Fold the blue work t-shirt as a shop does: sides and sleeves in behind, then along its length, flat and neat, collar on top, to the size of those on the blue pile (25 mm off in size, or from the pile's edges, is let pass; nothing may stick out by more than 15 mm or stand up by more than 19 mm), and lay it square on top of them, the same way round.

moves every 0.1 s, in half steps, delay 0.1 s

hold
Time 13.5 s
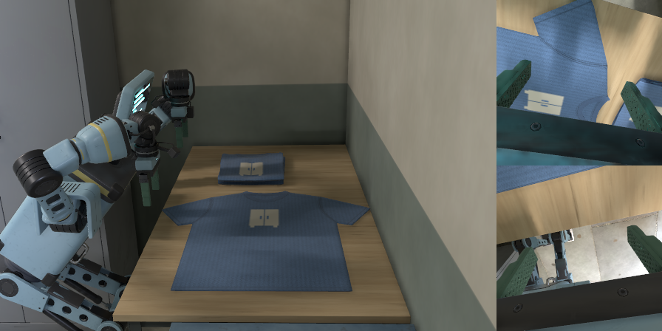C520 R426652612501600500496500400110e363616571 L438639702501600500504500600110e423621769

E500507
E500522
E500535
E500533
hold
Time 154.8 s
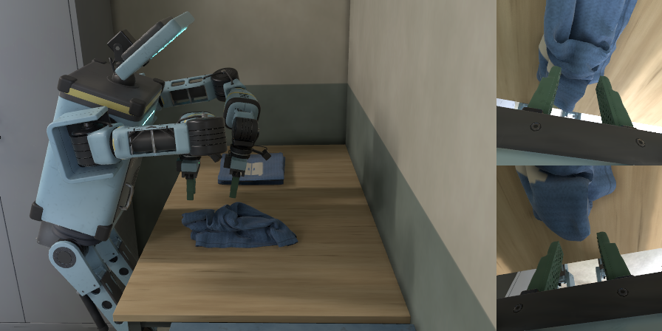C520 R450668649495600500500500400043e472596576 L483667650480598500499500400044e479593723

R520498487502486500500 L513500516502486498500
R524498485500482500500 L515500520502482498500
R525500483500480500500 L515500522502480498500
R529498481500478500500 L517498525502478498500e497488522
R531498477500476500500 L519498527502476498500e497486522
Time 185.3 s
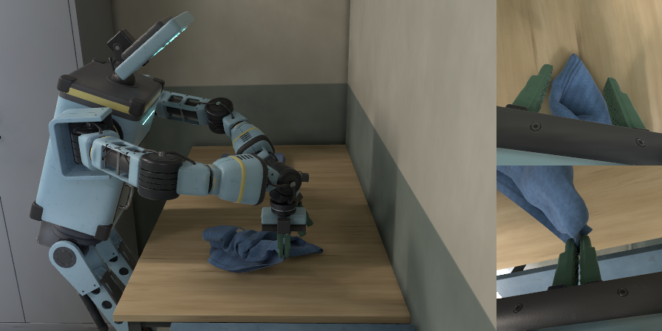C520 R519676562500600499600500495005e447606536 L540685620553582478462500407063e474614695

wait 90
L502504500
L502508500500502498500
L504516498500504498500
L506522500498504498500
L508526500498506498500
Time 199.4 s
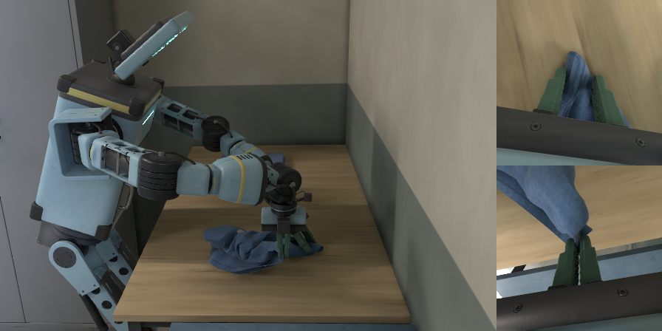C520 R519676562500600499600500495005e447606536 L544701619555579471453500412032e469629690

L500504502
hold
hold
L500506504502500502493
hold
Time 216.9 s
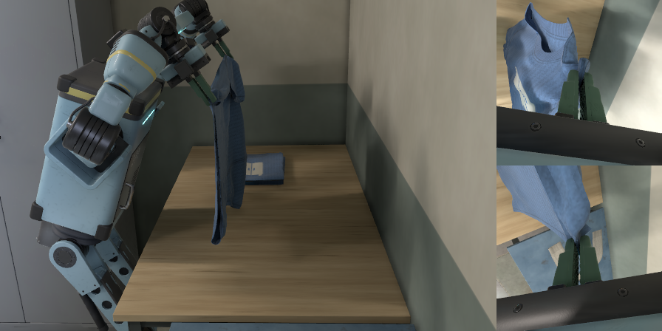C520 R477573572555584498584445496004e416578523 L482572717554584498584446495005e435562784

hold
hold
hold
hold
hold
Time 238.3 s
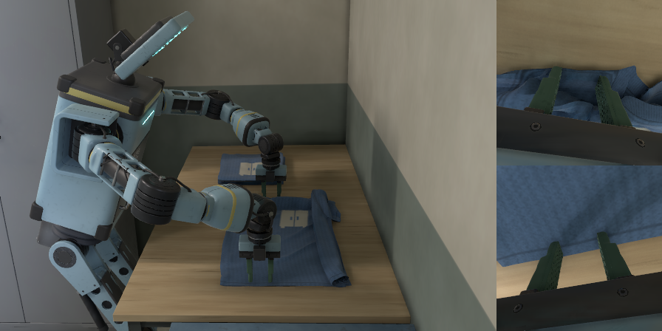C520 R503702577500600500600500495043e444620535 L516701715499600500599501485043e465622768

R500506500 L500508500
R500508500 L500508500
R500508500 L500508500
R500506500500500500497 L500506500
R500506500 L500506500
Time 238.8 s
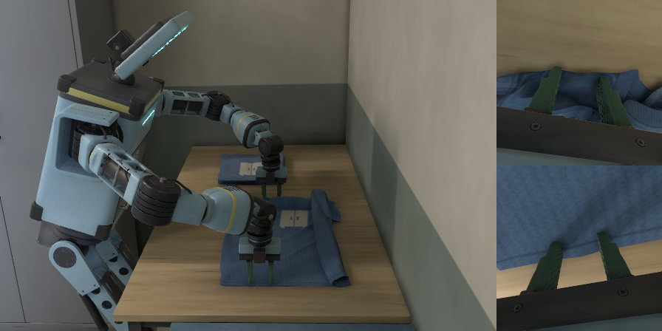C520 R503704577500600500600500495043e444621535 L516703715499600500599501485043e465623768

R500508500 L500508500
R500508500 L500508500
hold
hold
R500508500500500500503
hold
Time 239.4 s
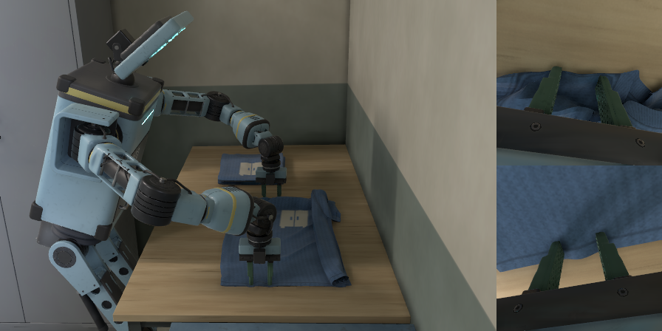C520 R504705577500600500600500495041e444621535 L516703715499600500599500485043e465623767

R498506500
R498506500500500502497
hold
hold
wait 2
R500506500500500500496 L500508500500500500494
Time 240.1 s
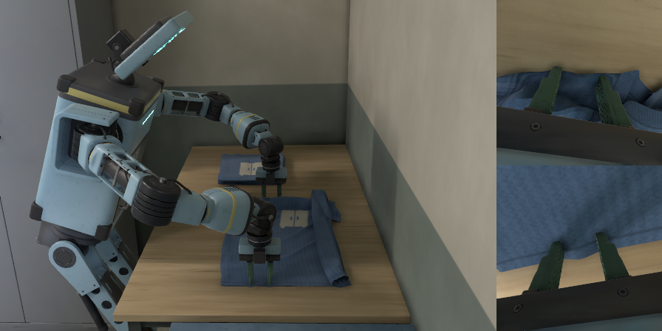C520 R504705577500600500600500495040e444621535 L516703715499600500599501485043e465623767

L500506500
hold
R500508500
R498508500500500500495 L500506500500500500495
R498506500
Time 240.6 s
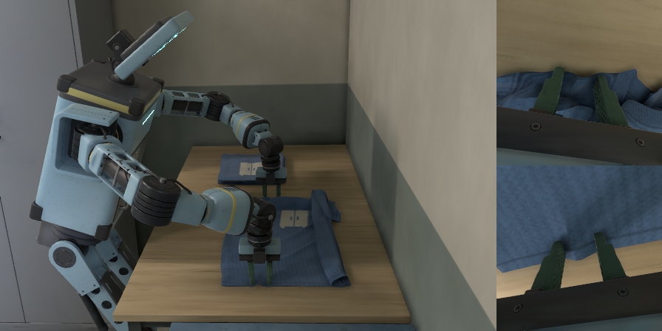C520 R504705577500600500600500495037e444621535 L516703715499600499599500485037e465623767

hold
L500508500
R498508500500500502495 L500508500500500500494
L500506500
hold
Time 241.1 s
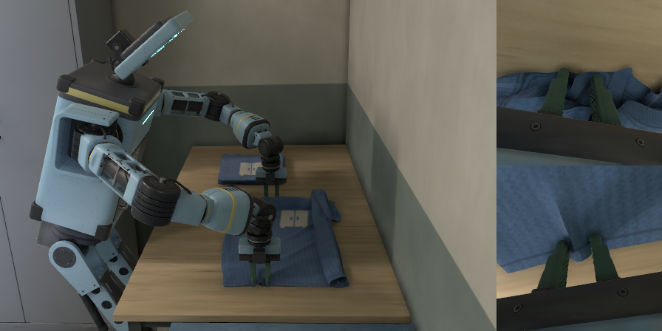C520 R504705577500600500600500495027e444621535 L516703715500600499599500485026e465624767

hold
R500508500500500500495 L500506500502500500495
hold
L500508500
R498506500
R498506500500500502495 L500506498500500500495
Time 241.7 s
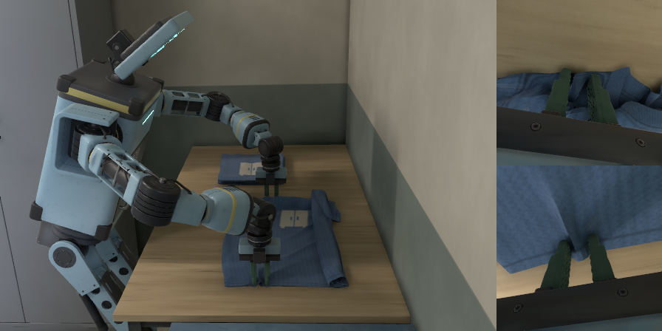C520 R504705577501600500600499495022e444621535 L516703715500600500599500485022e465623767

R500508500
R500508500500498500497
R500508500500498500491 L500508500
R498508498500500500497 L500508500500500500495
hold
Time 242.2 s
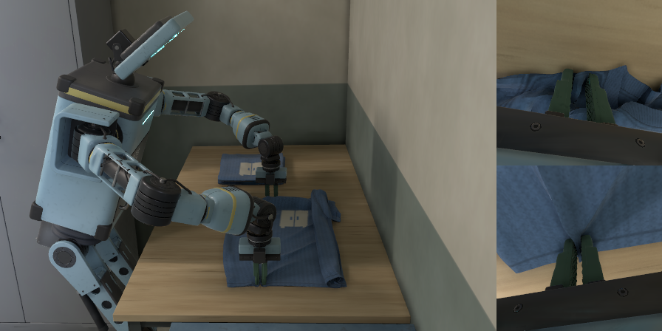C520 R504705577500600500600500495009e444621535 L516703715500600500599500485013e465624767

L500506500
R498508500500500502500
R498508500500500502494 L500508500500500502494
R498508500500500502494 L500508500500500502494
L500506500500500500500
hold
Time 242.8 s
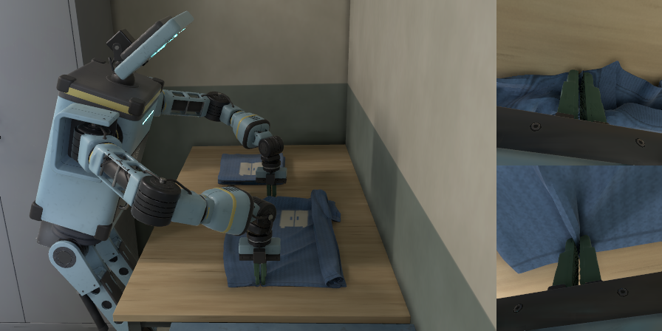C520 R504705577500600500600500495004e444621535 L516703715499600499599501485005e465624767

L500508500
hold
hold
hold
hold
hold
hold
L500506500
hold
L500508500
hold
hold
hold
hold
hold
hold
hold
L500506500
hold
L500508500
hold
hold
hold
hold
hold
hold
hold
hold
hold
hold
L500506500
hold
L500508500
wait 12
L500506500
hold
L500508500
hold
hold
R500508500
hold
hold
hold
hold
hold
hold
hold
R500508500500500500497 L500508500500500500497
hold
hold
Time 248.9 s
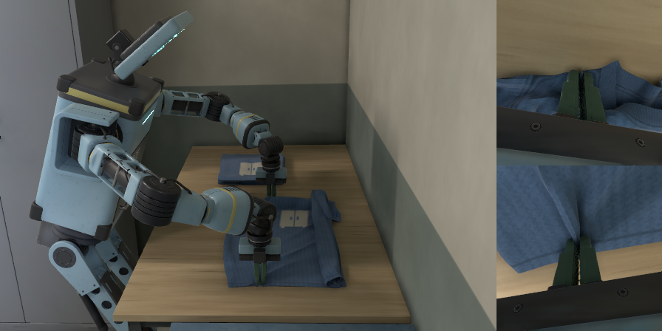C520 R504705577500600500600500495004e444621535 L516703715500600499599500485003e465624767

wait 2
R500494500 L498492506502498502500
R500480500 L496478510
R502468500 L498468512500496500500
R502464498 L496466514
R502464498 L495464518500496500500
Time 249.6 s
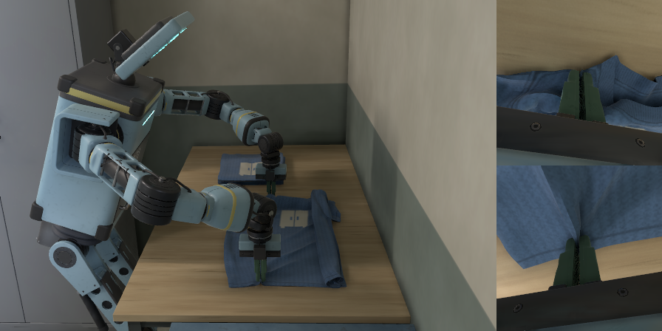C520 R504701577500600500600500495004e444620534 L516699716499600500599501487003e464622769

R504462498 L495460524502496500500
R504460498 L493460526500496500500
R502462500 L493460528500496500500
R502462500 L493460526500496500500
R504462498 L493462526e487476520
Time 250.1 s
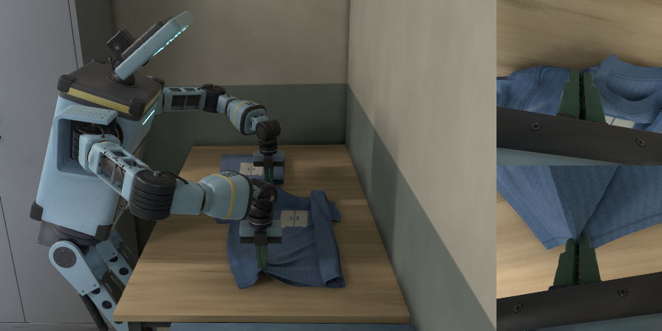C520 R505690577500600500600500495004e443616533 L514689723500600500600500490003e461617776

R504462496 L493460526500496500500
R504460498500500502500e500478498 L493460526500496502500
R504460498 L493460528500496502500
R504464498 L493464526500496500500
R500480500 L494478514
